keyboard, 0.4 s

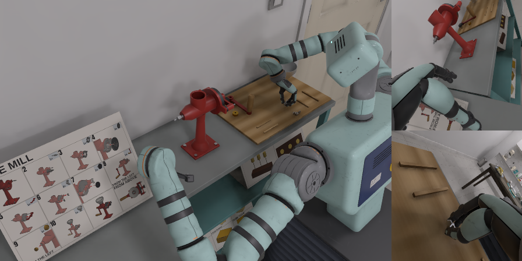R 378 917 1205, -3 100 0, 88 2 -48, 5, tips 13 28 104, 21 44 105, 5 48 105. L -73 796 678, 0 100 0, -1 0 -100, 81, tips 13 10 103, 18 -89 104, 3 -89 105. Base. Camera 1779, 0 67 75, 100 0 0

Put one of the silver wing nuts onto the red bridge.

R> a16 r16 s4 k2 q6 j12 x5
